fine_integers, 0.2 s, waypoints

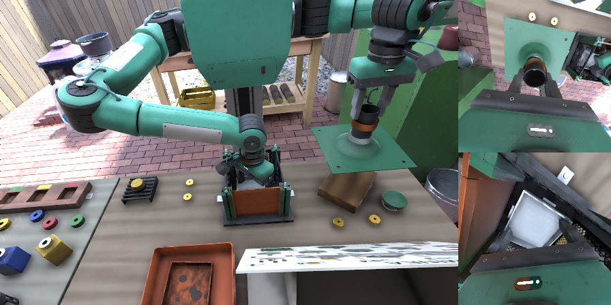R 475 5 859, 0 0 -100, -75 -67 0, 101. L 461 275 1084, 0 0 -100, 0 -100 0, 44. Base. Camera 912 -6 1392, -75 -8 -65, 0 99 -12
47492,512,85929,28655,-12824,3,10139,46135,27531,108441,31370,52,-59,4358,0,0,0

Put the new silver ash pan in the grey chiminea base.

47498,501,85064,28668,-12819,28,10508,46088,27555,108654,31396,154,-34,3360,60,-70,4
